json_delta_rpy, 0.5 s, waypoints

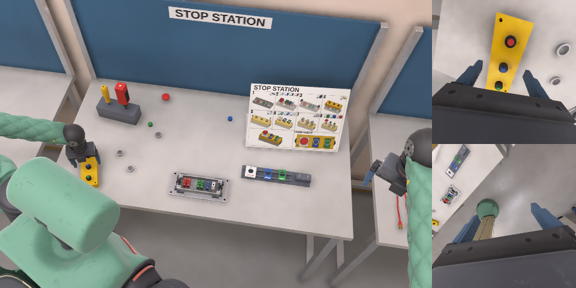R 604 -532 650, 0 0 -100, 0 -100 0, 110. L 371 498 63, 0 0 -100, 74 -67 0, 88. Base. Camera 1 -429 1525, 45 31 -84, 59 -80 2

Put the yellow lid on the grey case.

{"right": {"position": {"x": 0.7, "y": 0.3, "z": -0.2}, "rotation": {"roll": 0.0, "pitch": 0.1, "yaw": 0.0}}, "left": {"position": {"x": -1.3, "y": 0.3, "z": -39.9}}}
